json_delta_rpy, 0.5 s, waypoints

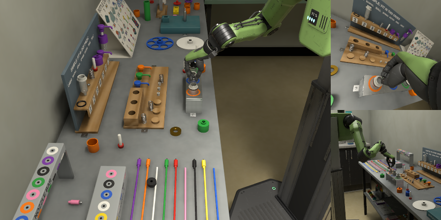R 330 -345 150, 0 0 -100, 62 -79 0, 3, tips 15 36 124, 24 54 125, 6 54 126, -10 41 62. Base. Camera 806 651 857, -26 -74 -62, -93 35 -3

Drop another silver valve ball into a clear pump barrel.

{"arm": {"position": {"x": -0.1, "y": 1.6, "z": -3.1}, "rotation": {"roll": 0.2, "pitch": 0.2, "yaw": 0.7}, "grip": 0.00, "thumb": {"thumb_x": 0.1, "thumb_y": 3.5, "thumb_z": -1.0}, "index": {"index_x": -0.6, "index_y": -2.0, "index_z": -0.7}, "middle": {"middle_x": 0.0, "middle_y": -1.7, "middle_z": -0.7}, "ring": {"ring_x": 0.0, "ring_y": 0.0, "ring_z": 0.1}}}
